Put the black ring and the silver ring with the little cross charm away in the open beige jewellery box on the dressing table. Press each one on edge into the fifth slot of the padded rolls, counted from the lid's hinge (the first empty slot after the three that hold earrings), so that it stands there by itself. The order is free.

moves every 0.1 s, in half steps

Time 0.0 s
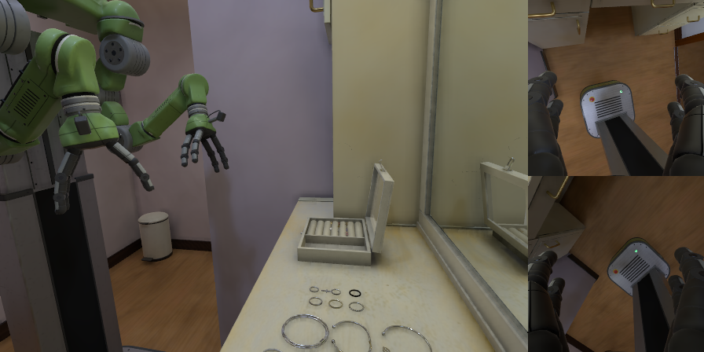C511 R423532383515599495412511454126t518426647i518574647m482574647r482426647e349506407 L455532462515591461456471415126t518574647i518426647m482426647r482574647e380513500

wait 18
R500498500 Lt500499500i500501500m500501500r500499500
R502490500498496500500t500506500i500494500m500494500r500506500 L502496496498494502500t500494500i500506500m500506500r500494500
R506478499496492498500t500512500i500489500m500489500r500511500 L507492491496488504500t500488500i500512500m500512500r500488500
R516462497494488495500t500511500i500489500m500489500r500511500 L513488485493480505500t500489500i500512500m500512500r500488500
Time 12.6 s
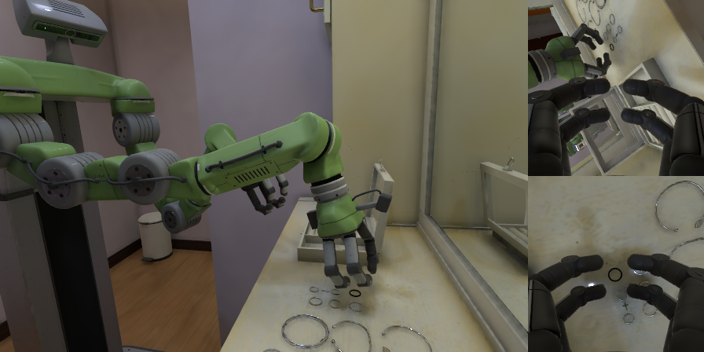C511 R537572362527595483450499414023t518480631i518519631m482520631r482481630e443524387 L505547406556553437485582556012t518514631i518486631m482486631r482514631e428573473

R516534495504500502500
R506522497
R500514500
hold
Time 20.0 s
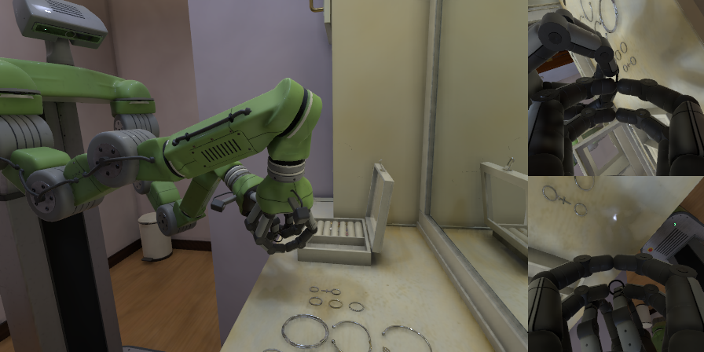C511 R503559375492596528403500474000t518491630i518505630m482516631r482484631e435514380 L505556383556553436485582555000t518508631i518492631m482493631r482507631e427572463

Lt500500499i500501499m500501499r500499499
Lt500499498i500504497m500504497r500496497
hold
Lt500497499i500505498m500505498r500495498
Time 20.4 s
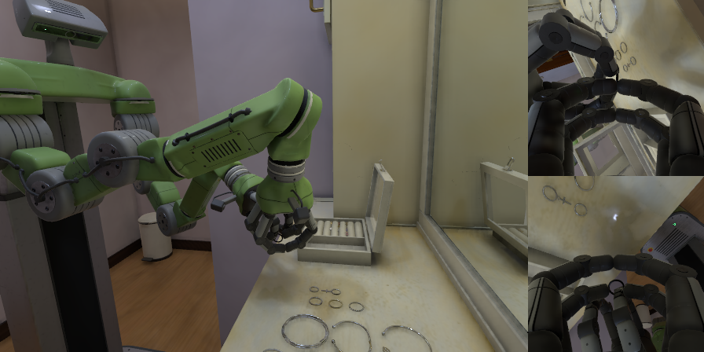C511 R503559375492596528403500474000t518491630i518505630m482516631r482484631e435514380 L505555383556553436485582555000t518507630i518494630m482494630r482506630e427572463

Li500504498
Lm500504498r500496498
Rt500499500i500502500m500498499r500502499
Rt500493500i500510500m500501499r500499499 Lt500498499
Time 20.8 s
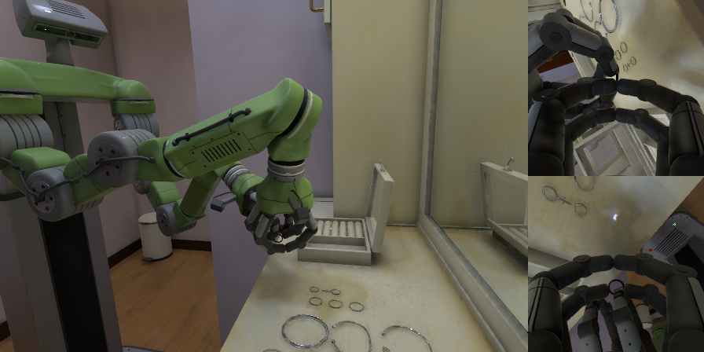C511 R503559375492596528403500474000t518491630i518506630m482516631r482484631e435514380 L505555383556553436485582555000t518507630i518494630m482494631r482506631e427572463

Rt500489501i500514500m500503500r500497500
Rt500491500i500513500m500504500
Rt500496500i500507500
hold
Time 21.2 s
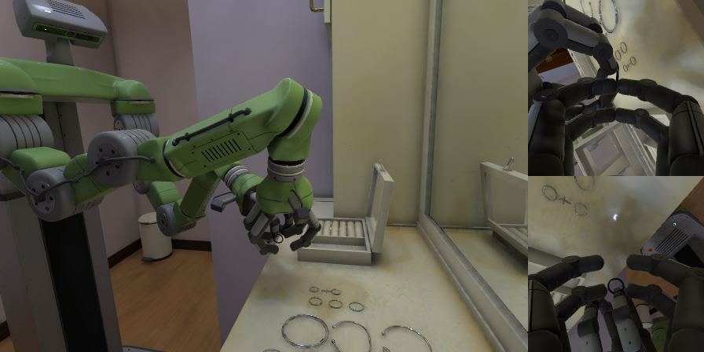C511 R503559375492596528403500474022t518481631i518519630m482519631r482482631e435514380 L505556383556553436485582555000t518507631i518494630m482494631r482506631e427572463

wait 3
L498496504
L497494508
L497490514500502500500
R500498502496496498500 L496484522504504498500
